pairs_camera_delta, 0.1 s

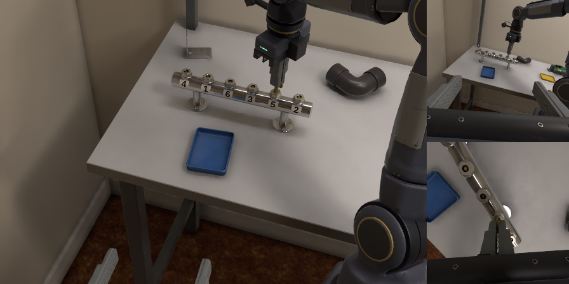R 127 -125 1172, -2 68 73, 68 -52 51, 2. L -69 152 729, 21 -58 79, 97 7 -21, 110. Camera 894, 2 -68 -73

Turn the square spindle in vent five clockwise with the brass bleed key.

R: position x=+0 y=+0 z=+0 rotation rx=+0.0 ry=+0.0 rz=-0.1 grip=+32 | L: position x=+0 y=+0 z=+0 rotation rx=+0.0 ry=+0.0 rz=+0.0
